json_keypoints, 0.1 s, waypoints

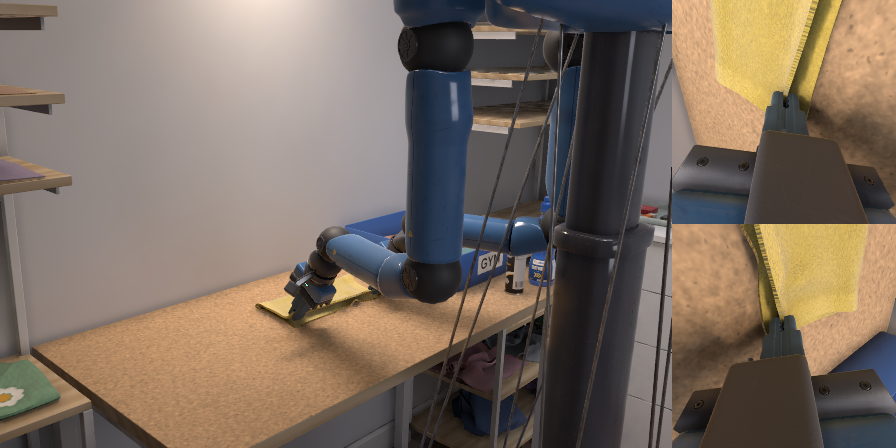R 484 -109 26, 55 0 -84, 84 -1 55, 3. L 492 140 26, 55 -1 -83, -83 1 -55, 4. Base. Camera -602 1085 615, 69 -67 -26, -69 -72 1
{"right": {"points": [418.0, -109.5, 126.7, 474.5, -109.3, 20.2, 493.5, -109.5, 32.7]}, "left": {"points": [426.2, 141.7, 126.3, 482.3, 140.4, 19.6, 502.3, 140.2, 32.8]}, "base": [0.0, 0.0, 0.000]}

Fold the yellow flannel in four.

{"right": {"points": [416.3, -111.0, 125.3, 474.6, -111.0, 19.9, 491.2, -111.1, 31.0]}, "left": {"points": [422.2, 141.3, 124.3, 479.1, 140.0, 17.9, 500.9, 139.7, 32.8]}, "base": [0.0, -0.8, 0.000]}
